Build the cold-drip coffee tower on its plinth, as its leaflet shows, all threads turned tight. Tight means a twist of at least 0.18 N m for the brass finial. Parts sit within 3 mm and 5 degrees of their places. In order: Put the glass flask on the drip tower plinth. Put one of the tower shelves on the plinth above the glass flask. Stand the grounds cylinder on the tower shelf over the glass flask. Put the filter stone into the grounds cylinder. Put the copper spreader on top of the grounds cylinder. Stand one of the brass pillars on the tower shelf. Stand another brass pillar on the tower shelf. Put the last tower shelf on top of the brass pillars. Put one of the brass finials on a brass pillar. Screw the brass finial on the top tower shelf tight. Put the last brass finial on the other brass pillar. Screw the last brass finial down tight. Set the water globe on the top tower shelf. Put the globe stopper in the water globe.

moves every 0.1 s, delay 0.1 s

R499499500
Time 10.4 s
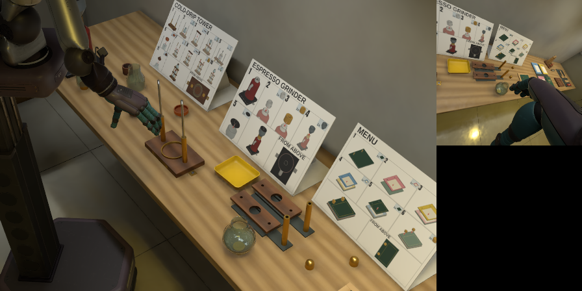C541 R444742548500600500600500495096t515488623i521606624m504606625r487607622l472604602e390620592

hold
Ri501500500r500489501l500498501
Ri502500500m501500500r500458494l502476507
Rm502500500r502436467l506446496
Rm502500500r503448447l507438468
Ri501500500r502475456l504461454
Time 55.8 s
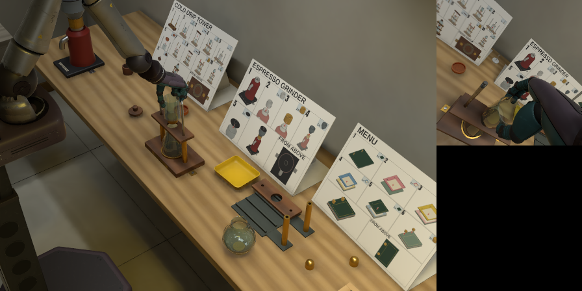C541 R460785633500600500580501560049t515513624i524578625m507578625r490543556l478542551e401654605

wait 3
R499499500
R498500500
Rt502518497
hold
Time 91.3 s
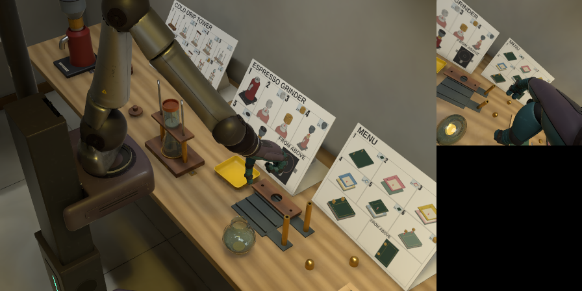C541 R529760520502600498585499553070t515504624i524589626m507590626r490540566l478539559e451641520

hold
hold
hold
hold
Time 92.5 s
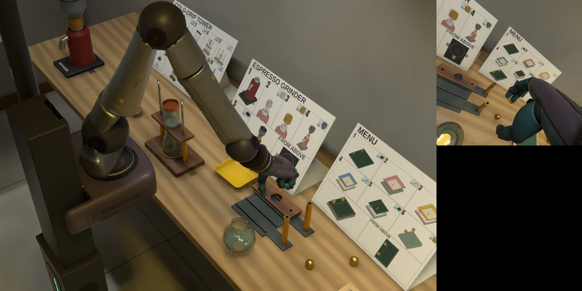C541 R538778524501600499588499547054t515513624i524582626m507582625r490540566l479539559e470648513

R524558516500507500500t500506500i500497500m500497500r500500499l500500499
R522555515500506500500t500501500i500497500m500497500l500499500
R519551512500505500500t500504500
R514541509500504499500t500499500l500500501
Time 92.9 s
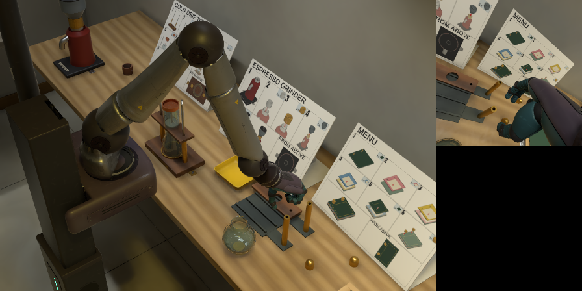C541 R546797530500600500591500540048t515516624i524579626m507579625r490540566l479539559e489662517

R509530506500503499500r500500501
R504517503
R501508501
hold
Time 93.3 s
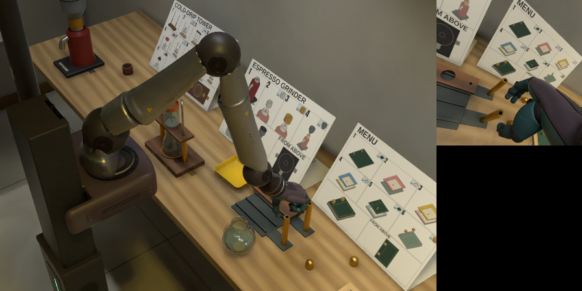C541 R549807532500600500593500537048t515516624i524579626m507578625r490540566l479539560e499671523

hold
hold
R499510500t500505500i500495500m500495500
R499521500
R498528501i500494500m500495500
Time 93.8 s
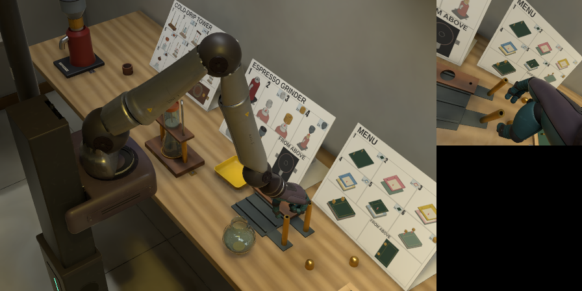C541 R549808532500600500593500537046t515516624i524578626m507578625r490540566l479539560e500673524

R499525501t500504500i500494500m500495500
R499516500t500504500i500494500m500495500
R499507499500500500500i500494500m500495500
Rt500504500i500494500m500495500
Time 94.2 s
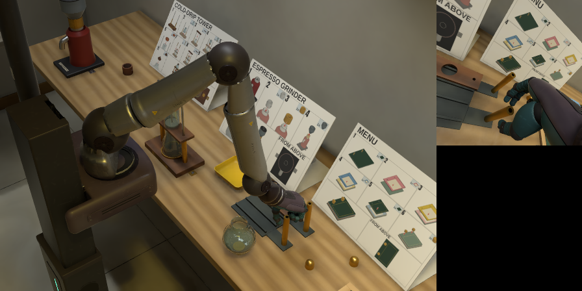C541 R549817532500600500593500537033t515522624i524570626m507571625r490540566l479539560e504680526

Rt500504500i500494500m500495500
R499500500t500504500i500494500m500495500
Rt500505500i500494500m500495500
Rt499505500i500494500m500495500
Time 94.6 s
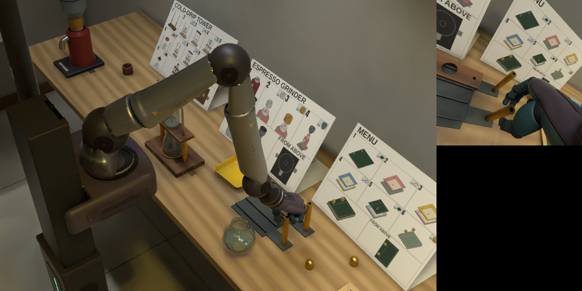C541 R549817532500600500593500537022t516526624i524563626m506565625r490540566l479539560e505680526

Rt499505500i500494500m500495500
Rt500505500i500494500m500495500
Rt500503500i500495500m500495500
Ri500497499m500499499
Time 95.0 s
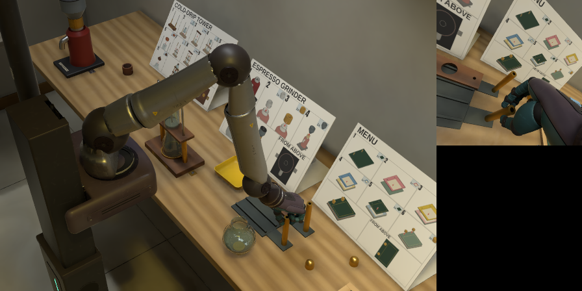C541 R549817532500600500593500537012t515531625i524557626m507559626r490540566l479539560e505680526

Rt501507498i499496498m500498498r500500499l500500499
Rt501512496i498495497m499497497r500500497l500500497
Rt502514496i498494498m499495498l501500497
Rt501512496r500500497
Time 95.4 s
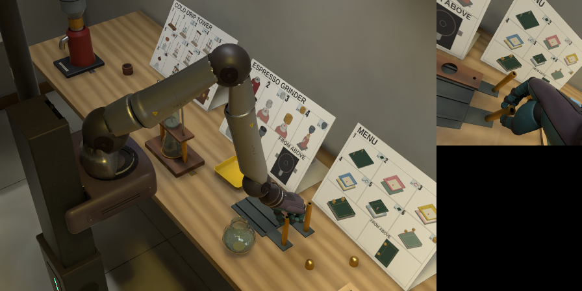C541 R549817532500600500593500537010t515532625i524556626m506558625r490540565l479539559e505681526

Ri498492497m500494498r500500497l501501497
R499494500t502511497
R499484500m500495498r500500497
R497474503r500500497l500500498
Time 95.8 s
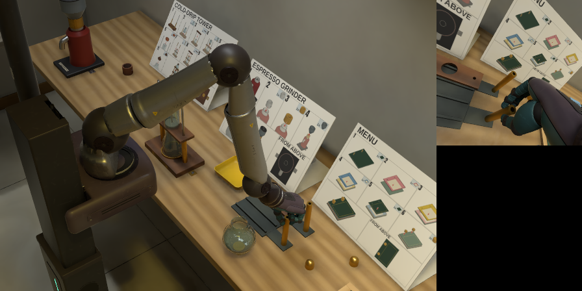C541 R549817532500600500593500537008t514533624i524555626m506557625r491540562l479540555e505680526

R494468509500499500500
R487466522500496500500r499501497l500500498
R478467537500494500500
R471469550500492500500
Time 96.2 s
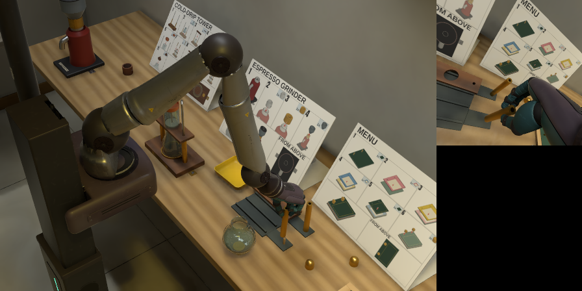C541 R548808535500600500592500539009t514532624i524555626m506557625r491540559l479540553e499672526

R467471557500491500500r500501499l500501499
R466472559500491500500
R466472559500491500500
R465473559500491500500r500501499l500501499
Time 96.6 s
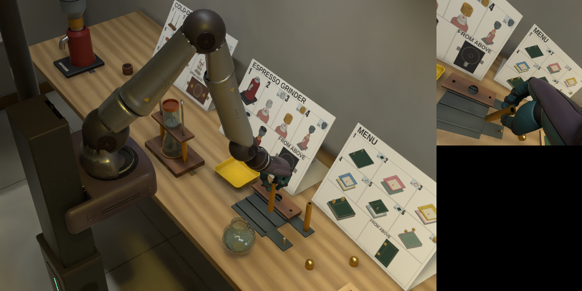C541 R538798552500600500588500547009t514532624i524555626m506557625r490541557l479541552e489662536

R465473559500491500500
R465473559500491500500
R466473559500491500500
R466473559500490500500
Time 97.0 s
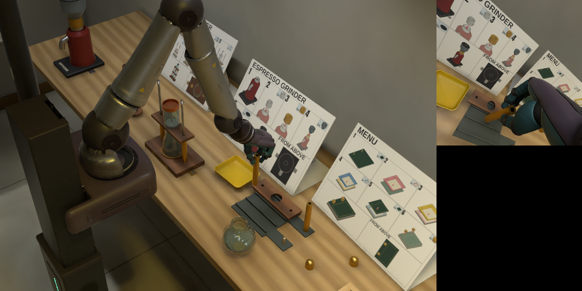C541 R526789572501600500583500556009t514532624i524555626m506557625r490542556l478542551e476655545

R466472559500490500500
R466472559500491500500
R466472559501491501500
R466472559501491501500
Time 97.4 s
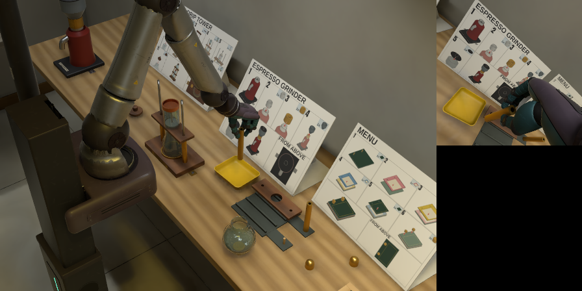C541 R515780591501600499576500565009t514532624i524555626m506557625r490542556l478542551e463649551

R466473558501491501500
R465472558500491500500
R464472557500490500500
R463471556500490500500
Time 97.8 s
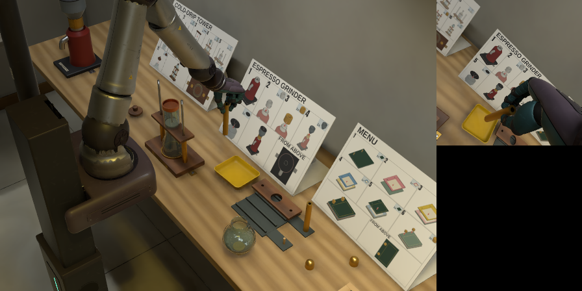C541 R503772611500600500569500572009t514532624i524555626m506557625r490542556l478542551e451647554

R462471555500490500500
R461471554501491500500
R458470552501490500500
R455470548500490500500
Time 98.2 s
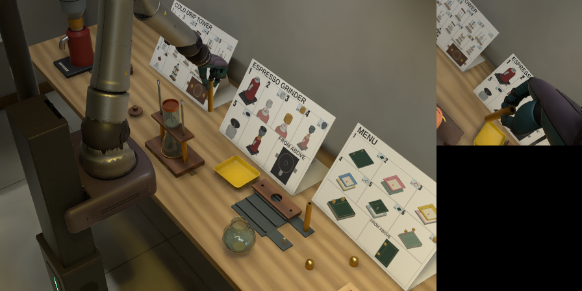C541 R492763628500600499562500579009t514532624i524555626m506557625r490542556l478542551e442646557

R450469543500490500500
R445469534500490500500e481496495
R440469524501490500500e481494488
R439471512501490500500
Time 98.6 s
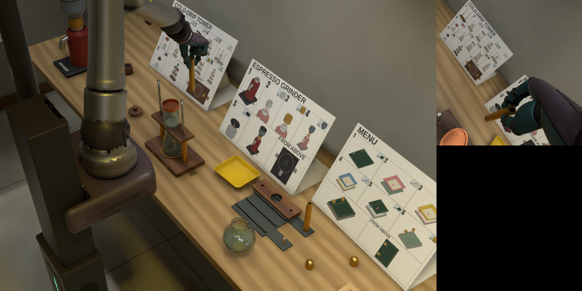C541 R474753645500600499551500586009t514532624i524555626m506557625r490542556l478542551e435645557

R440475503500491500500
R448482498500493500500
R460492497500495500500
R474499497500496500500
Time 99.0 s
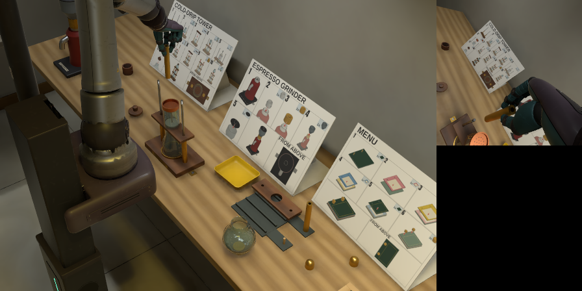C541 R454744648501600500542500591009t514532624i524555626m506557625r490542556l478542551e429642550

hold
R495500499
hold
hold
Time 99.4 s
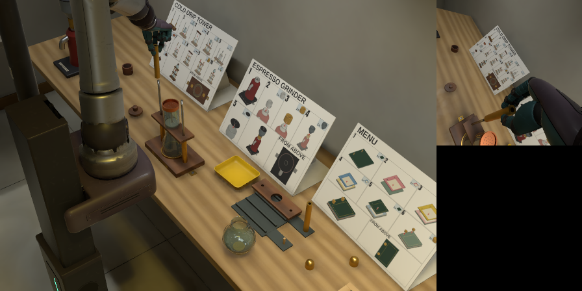C541 R448744647501600500539500592009t514532624i524555626m506557625r490542556l478542551e427642549

hold
hold
R500499498
hold
R500499497
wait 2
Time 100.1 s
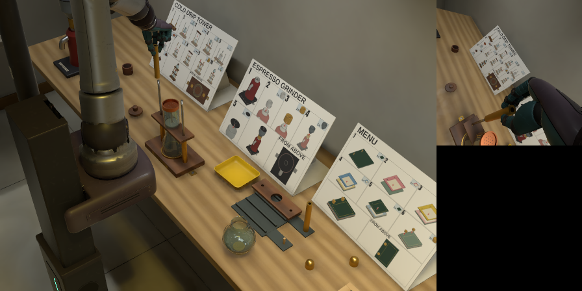C541 R448744647501600500539500592009t514532624i524555626m506557625r490542556l478542551e427642549

hold
R501504499
R502508499
R503508499
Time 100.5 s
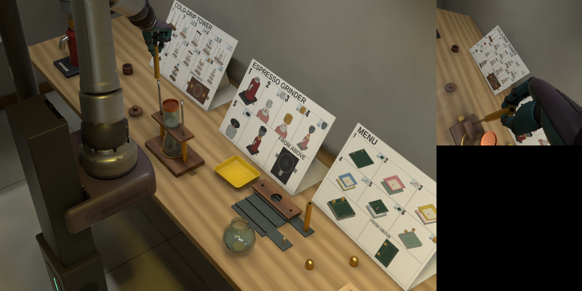C541 R448745647501600500539500592009t514532624i524555626m506557625r490542556l478542551e427642549

hold
hold
Rt502513497m500497499r499501500
hold
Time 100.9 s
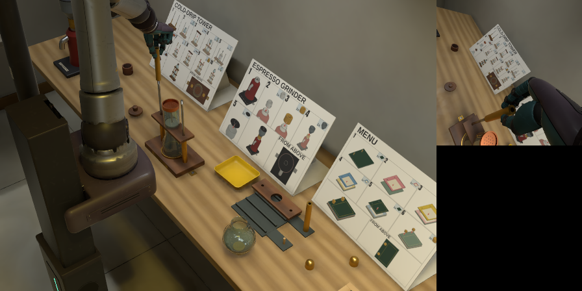C541 R449747647501600500539500592009t514532624i524555626m506557625r490542556l478542551e427643550

hold
R499500499
R499501499
R499503499
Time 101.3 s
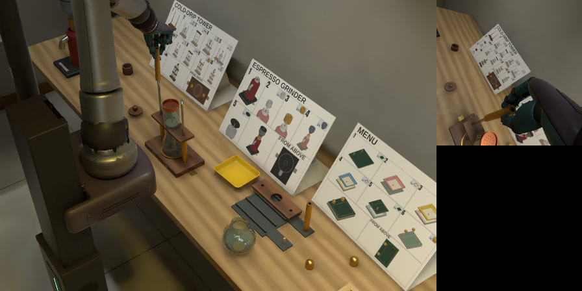C541 R448747647501600500539500592008t514533625i524556626m506558625r489543556l478542551e427643551

R499505498
R500504498
hold
hold
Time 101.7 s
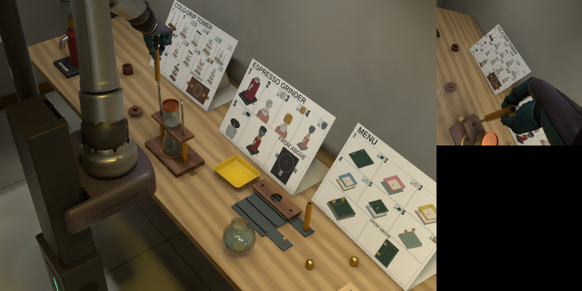C541 R448747648501600500539499592008t514533625i524555626m506558625r489543556l478542551e427643551

R500500498
R500497498
R500496498
hold
hold
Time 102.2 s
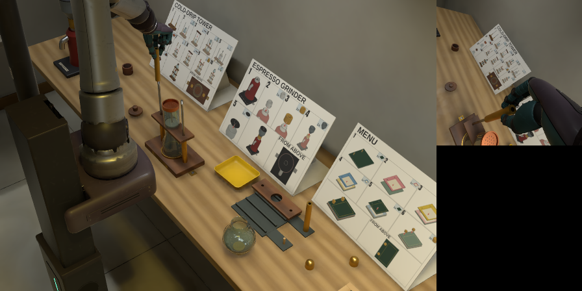C541 R448747648501600500539500592008t514533625i524555626m506558625r489543556l478542551e427643551

hold
hold
R501500498
R501501498
R501503498
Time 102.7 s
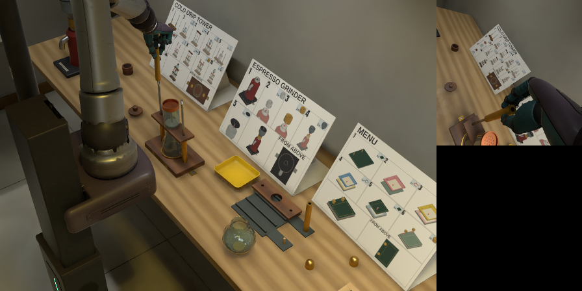C541 R448747648501600500539500592008t514533625i524555626m506558625r489543556l478542551e427643551

R500504498
hold
hold
R500500499
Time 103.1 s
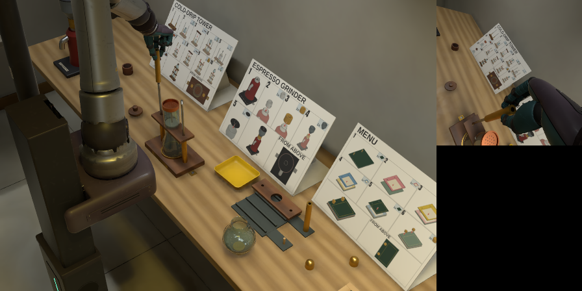C541 R448748647501600500539500592008t514533625i524555626m506558625r489543556l478542551e427643551

Rt503512496m500495498
hold
hold
R500500499
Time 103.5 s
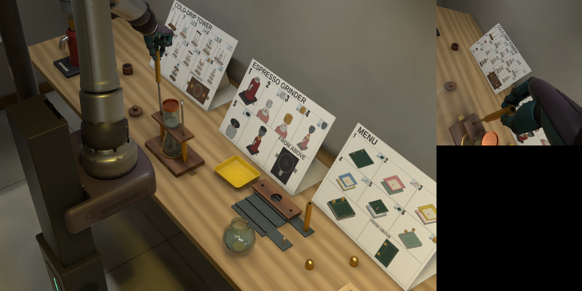C541 R448748647501600500539500592008t514533624i524556626m506558625r489543556l478542551e427643552

R500503499
R500507499
R500511499
R500509498
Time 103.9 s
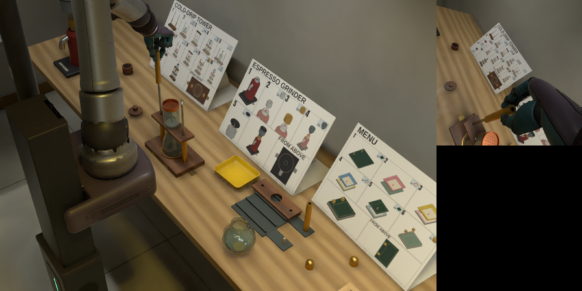C541 R448750648501600500539500592008t514533624i524556626m506558625r489543556l478542551e426643552

hold
hold
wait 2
R500499498
R500496498
